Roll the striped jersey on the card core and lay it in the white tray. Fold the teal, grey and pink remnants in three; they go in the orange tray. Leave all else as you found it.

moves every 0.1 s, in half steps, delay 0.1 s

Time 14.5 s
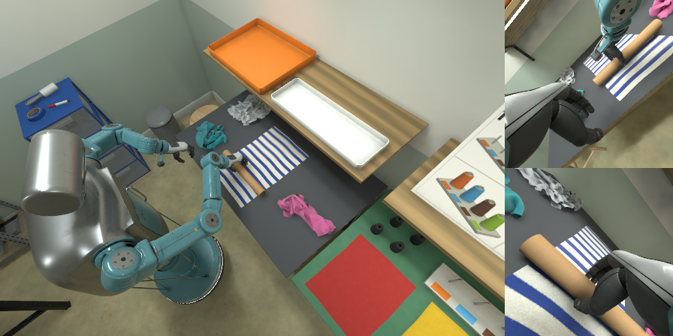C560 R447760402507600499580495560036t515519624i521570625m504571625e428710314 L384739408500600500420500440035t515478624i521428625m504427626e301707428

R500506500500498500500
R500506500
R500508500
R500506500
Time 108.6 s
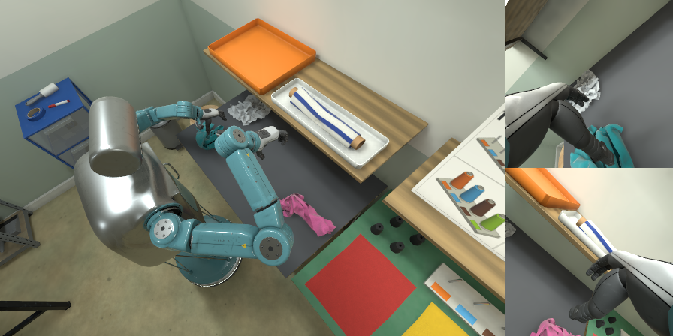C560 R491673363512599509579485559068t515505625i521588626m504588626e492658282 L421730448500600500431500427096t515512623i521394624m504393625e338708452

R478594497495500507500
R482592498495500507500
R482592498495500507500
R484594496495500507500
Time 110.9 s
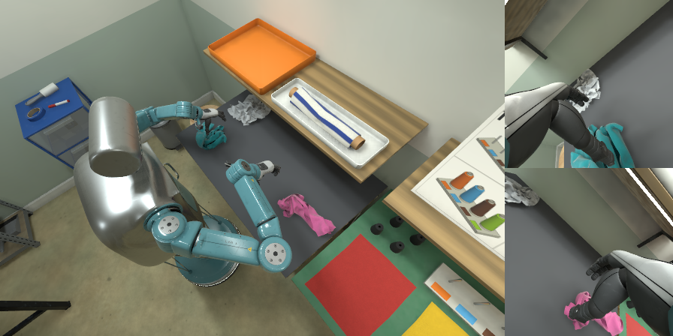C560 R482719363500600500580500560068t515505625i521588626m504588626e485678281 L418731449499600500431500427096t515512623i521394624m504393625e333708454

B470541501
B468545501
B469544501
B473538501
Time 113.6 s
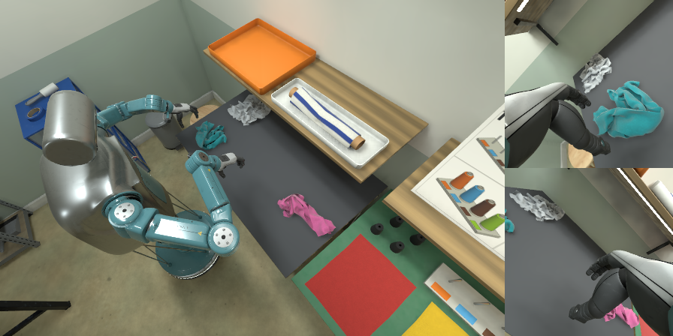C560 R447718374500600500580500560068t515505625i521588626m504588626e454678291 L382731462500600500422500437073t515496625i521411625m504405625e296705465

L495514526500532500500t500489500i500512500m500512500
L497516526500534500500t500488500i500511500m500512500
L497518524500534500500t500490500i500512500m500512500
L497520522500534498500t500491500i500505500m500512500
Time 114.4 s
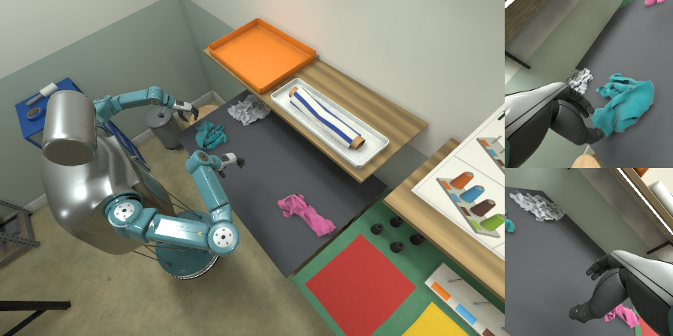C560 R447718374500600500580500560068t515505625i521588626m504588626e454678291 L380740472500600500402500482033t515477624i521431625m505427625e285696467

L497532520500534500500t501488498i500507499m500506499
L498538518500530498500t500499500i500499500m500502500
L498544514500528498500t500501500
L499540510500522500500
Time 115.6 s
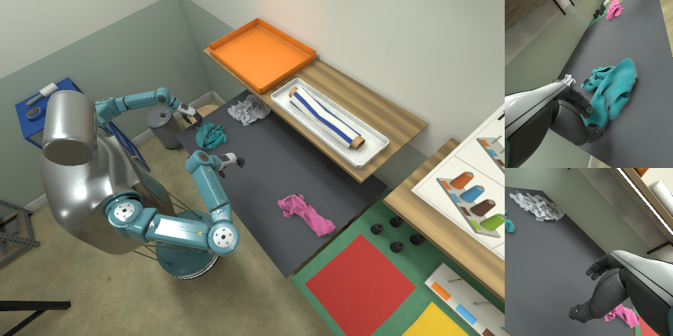C560 R447718374500600500580500560068t515505625i521588626m504588626e454678291 L380753477500600500400500506030t515475624i521431625m505431625e286699466

L500518498500476500500
L500520500500474498500
L500522500500472500500
L500524498502476500500
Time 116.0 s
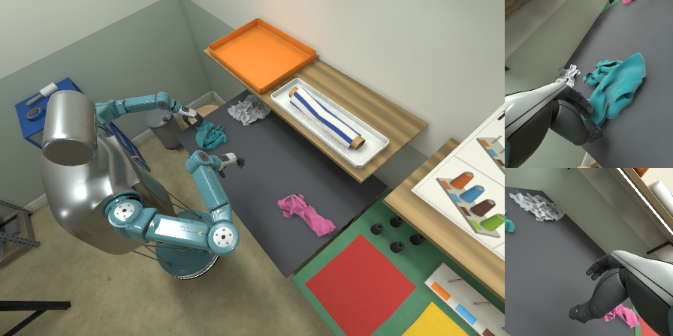C560 R447718374500600500580500560068t515505625i521588626m504588626e454678291 L380757477500600500401500487030t515475624i521431625m505431625e285702464

L500524498502482500500
L500522500500488500500
L500518500500492500500
L502514500500494500500
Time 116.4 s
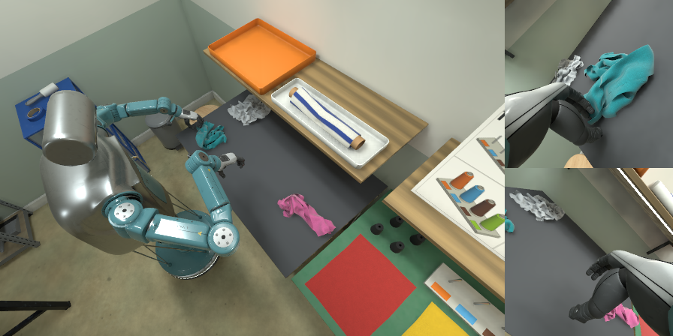C560 R447718374500600500580500560068t515505625i521588626m504588626e454678291 L380762476500600500403500477030t515475624i521431625m505431625e285705462

L502508500
hold
hold
hold
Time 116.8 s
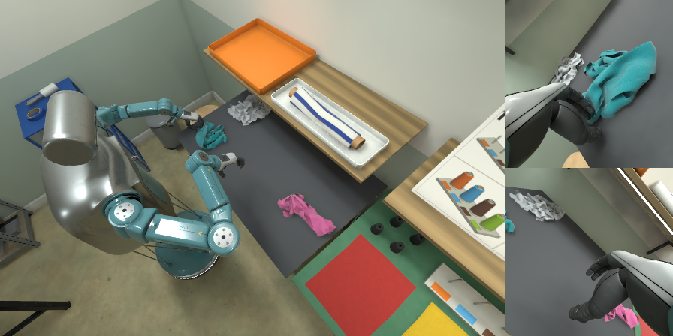C560 R447718374500600500580500560068t515505625i521588626m504588626e454678291 L380763476500600500403500476030t515475624i521431625m505431625e286706461

hold
Lt500496500i500505500m500505500
hold
Lt500496500i500505500m500505500
Lt500497500i500505500m500505500
Lt500497500i500505500m500505500
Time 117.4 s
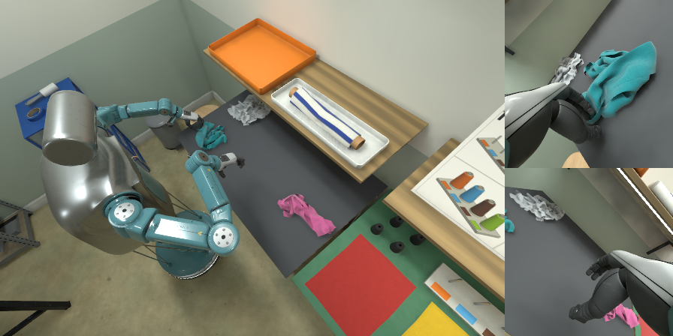C560 R447718374500600500580500560068t515505625i521588626m504588626e454678291 L380763476500600500403500476021t515471624i521436625m505436625e286706461

Lt500497500i500505500m500505500
Lt500497500i500506500m500505500
Lt500496500i500506500m500505500
Li500506500m499505500
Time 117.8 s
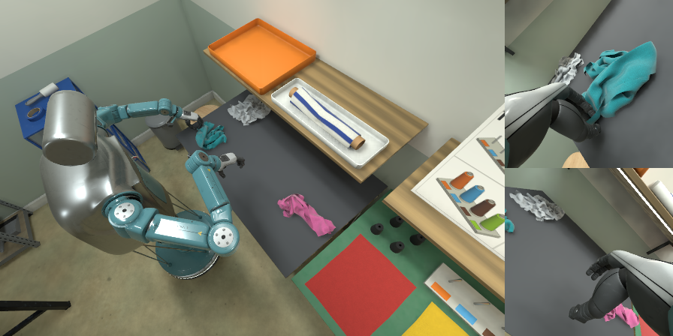C560 R447718374500600500580500560068t515505625i521588626m504588626e454678291 L380763476500600500403500476011t516468624i521442626m505442626e286706461

Lt500496501i500506500m499505500
Lt499496500i500506499m500505499
Lt499495500i500507499m500506500
Lt500494500m500505500
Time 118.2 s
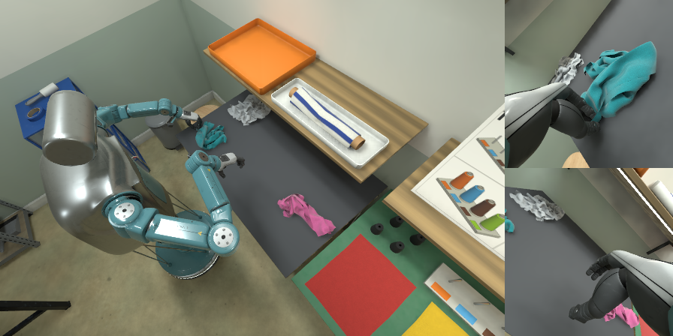C560 R447718374500600500580500560068t515505625i521588626m504588626e454678291 L380763476500600500403500476000t515464625i521449625m504448625e286706461

Lt500494500m500505500
Lt500495499i500502499m500502499
Lt501486495i499508497m501506497
Lt502477491i498515494m501509496
Lt503470487i497520491m501511494
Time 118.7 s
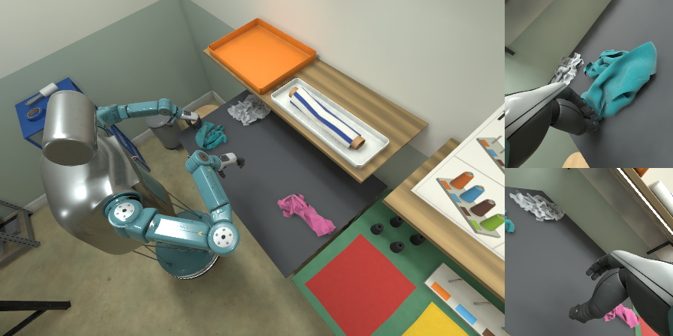C560 R447718374500600500580500560068t515505625i521588626m504588626e454678291 L380763476500600500403500476000t515462625i522449626m504452626e286706461

hold
hold
Lm500503498
hold
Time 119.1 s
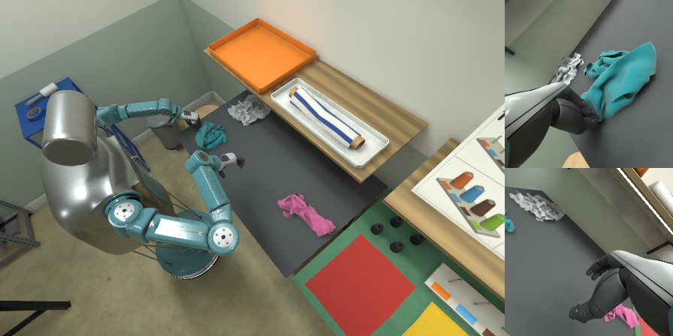C560 R447718374500600500580500560068t515505625i521588626m504588626e454678291 L380763476500600500403500476000t515457624i522450626m505459622e286706461

hold
hold
hold
L500494498
L500488498500498500500
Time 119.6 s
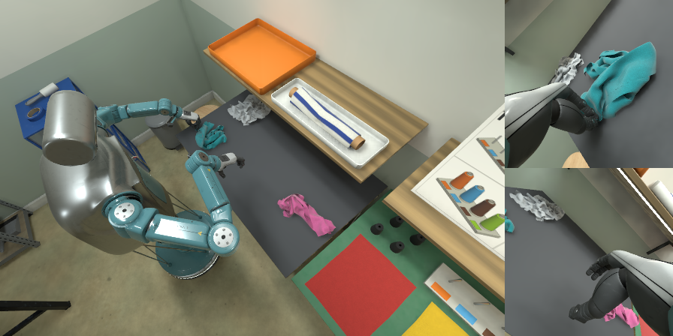C560 R447718374500600500580500560068t515505625i521588626m504588626e454678291 L380762476500600500403500476000t515456624i522450626m504459622e286706462

L503478496
L505472495500498500500
L507468495500498500500
L507464495500496500500
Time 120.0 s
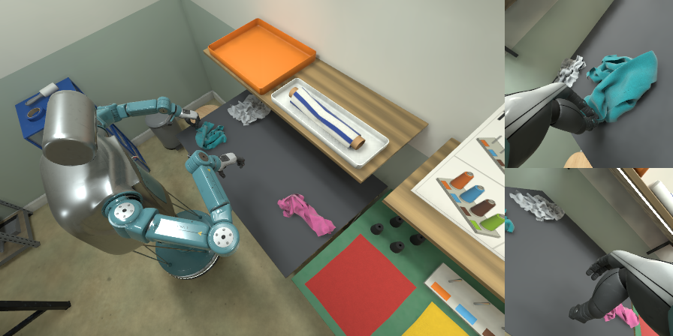C560 R447718374500600500580500560068t515505625i521588626m504588626e454678291 L381757475500600501403500474000t515456624i522450626m504459622e286704462

L507462493
L507464493500498500500
L507466495498498500500
L505470495498496500500
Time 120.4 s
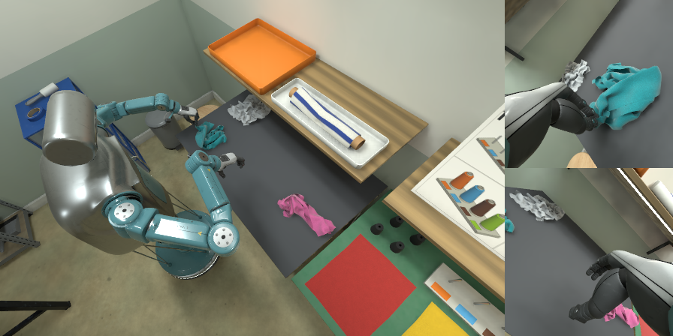C560 R447718374500600500580500560068t515505625i521588626m504588626e454678291 L382749474500600500404500472000t515456624i522450626m504459622e287703464

L504476497
L502484498
L502492498
hold
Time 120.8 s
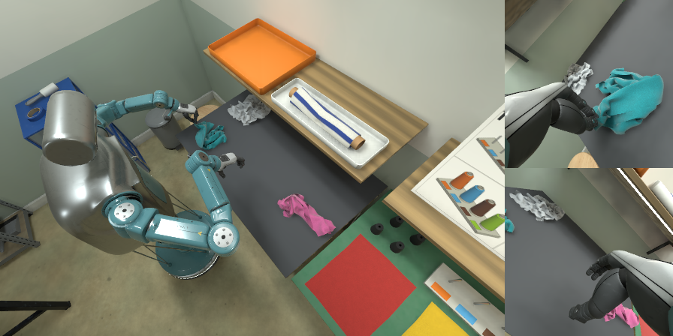C560 R447718374500600500580500560068t515505625i521588626m504588626e454678291 L383745473500600500404500471000t515456624i522450626m504459622e287702464

hold
hold
hold
hold
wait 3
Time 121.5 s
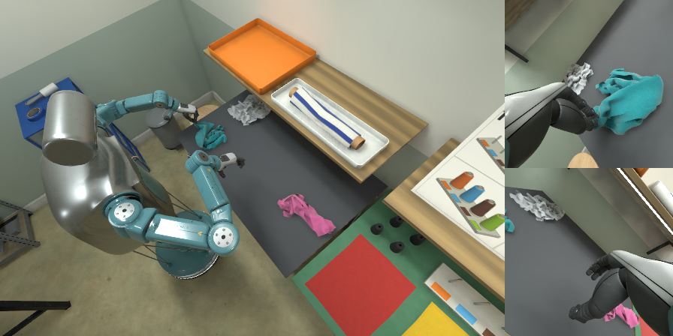C560 R447718374500600500580500560068t515505625i521588626m504588626e454678291 L383745473500600500404500471000t515456624i522450626m504459622e288702464

hold
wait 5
R500500500504500503500t500502500i500498500m500497500 L502486498500500498500
R500498498509500505500t500504500i500496500m500496500 L505470495501500496500
R501496496515500510500t500504500 L509454491503500494500
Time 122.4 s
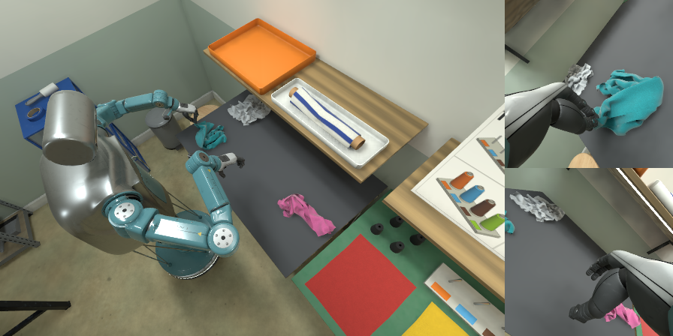C560 R447718374498600503580500560065t515506625i521586626m504586626e453678289 L384743473501600500404501471000t515456624i522450626m504459622e287702465

R501498496518500515500t500505500m500498499 L514442488503502494500
R503498496522500517500t500501500 L516430486501502494500
R503498496524500517500t500504500i500497500m500498500 L519424482501502492500
R503496496524502517500t500499500i500500499m500500501 L519424480503502492500
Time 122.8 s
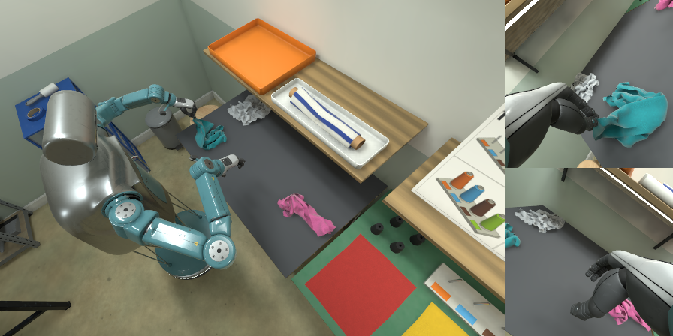C560 R447717374487598518580500560059t515510625i521584626m504584625e450678279 L387729470506600502404506473000t515456624i522450626m504459622e290699467

R503498496524502517500t500499500i500501500 L521424481503502492500
R503496496526500518500m500501500 L523424479501502490500
R503498496526500518500 L523424479501502490500
R503498496526500518500 L521424477501502492500
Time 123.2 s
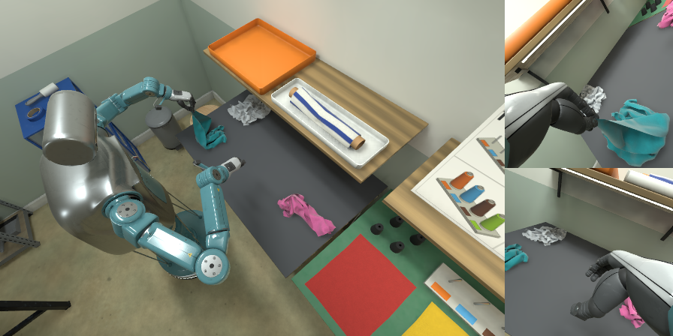C560 R447716374474590534580500560060t515509625i521585625m504584626e446678269 L392712466513599504404513474000t515456624i522450626m504459622e297697469

R503498496524500517500 L523426477501502492500
R503496496522502517500 L523428477503502492500
R502496498522502515500 L524428475503502492500
R502496498522500515500 L526428473501502490500
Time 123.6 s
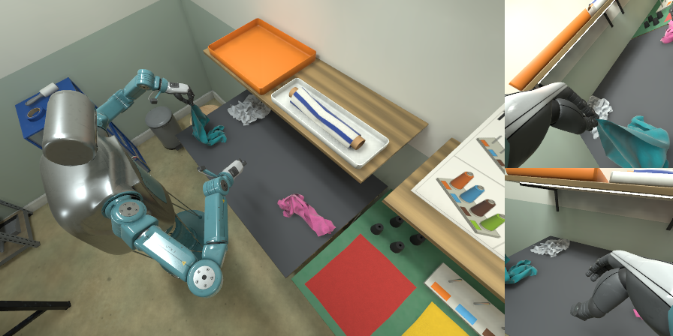C560 R447715374464580549580500559060t515509625i521585626m504584626e442676263 L397697461518598505405519476000t515456624i522450626m504459622e308694472

R500498498520500515500 L528428473501500490500
R502498500518500515500 L528430473501500492500
R500498502518500515500 L528430471501502492500
R500498502520500513500 L528432469501502490500
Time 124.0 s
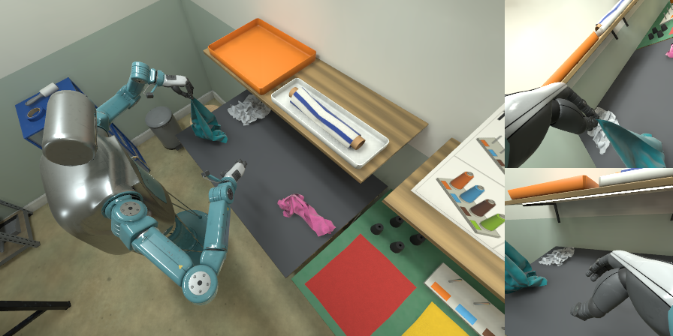C560 R447714375456568559580500560060t515509625i521585626m504584626e440676259 L403682455525597506406525477000t515456624i522450626m504459622e320689473

R500498502520500513500 L529430468501500490500
R500498502520500515500 L531430468503500490500
R500498502520500515500 L531432466503502490500
R499498504518500515500 L531434466501502490500
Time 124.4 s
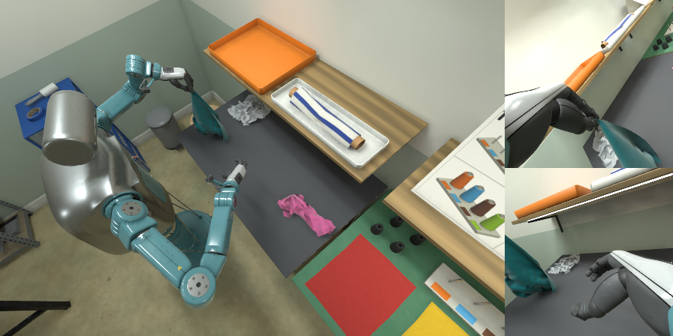C560 R446713375449553568580500560060t515509625i521585626m504584626e438676258 L410667448531595508408532478000t515456624i522450626m504459622e333681472

R499498504518500515500 L533434464501502490500
R499496504518500513500 L533438466501500492500
R501498504518500513500 L531442466501500492500
R501498506517500512500 L529446468503502492500
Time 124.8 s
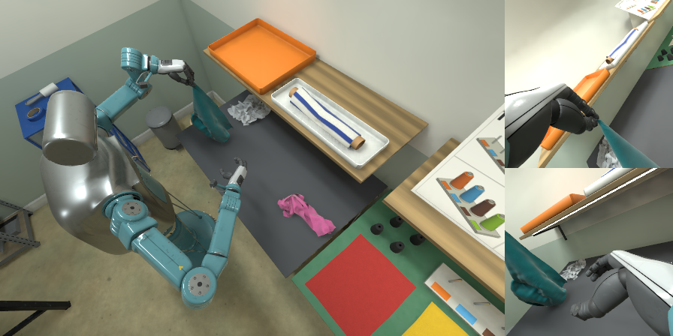C560 R446712377445538574580500560060t515509625i521585626m504584626e438679258 L417653441537593508410538479000t515456624i522450626m504459622e344672468

R497498506517500510500 L528448469503502492500
R499496504515500508500 L524456473501500492500
R500498502511500508500 L517466478501500494500
L512480489
